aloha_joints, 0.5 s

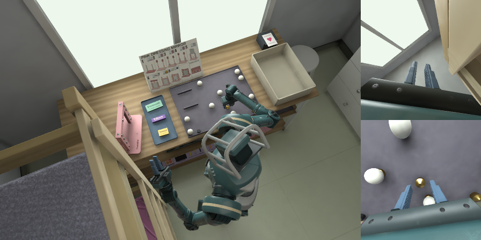R joints -51 26 54 116 53 -92 29, 105 -531 48, 0 0 -100, -83 -55 0, 46. L joints 21 10 -9 138 65 -25 115, 395 89 567, 44 -57 69, 24 82 53, 20. Torso joints 421. Base. Camera 124 388 1800, 15 -39 -91, -97 -23 -6
[0.375, 0.166, -0.159, 2.417, 1.136, -0.428, 2.001, 0.19, -0.899, 0.454, 0.943, 2.033, 0.917, -1.607, 0.514, 0.42, 0.421, 0.000, 0.000, 0.000]

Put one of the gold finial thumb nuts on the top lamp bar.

[0.375, 0.165, -0.160, 2.417, 1.135, -0.429, 2.001, 0.19, -0.877, 0.446, 0.893, 1.980, 0.886, -1.560, 0.496, 0.00, 0.421, 0.000, 0.000, 0.000]
